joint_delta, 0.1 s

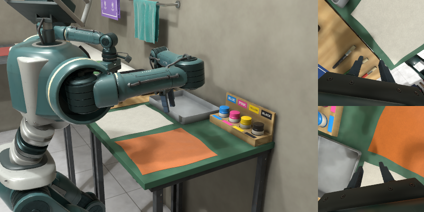R joints 95 15 -94 94 -95 90 -44, 464 -14 890, 16 -8 -98, -83 -55 -9, 46. L joints 122 71 -120 126 98 -85 -4, 353 295 904, 0 0 -100, -83 -56 0, 46. Torso joints 309. Base. Camera -236 -1079 1387, 49 79 -36, 85 -52 0

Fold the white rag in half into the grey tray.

R488489511529521508635500 L475476505507494524434500 B500500500
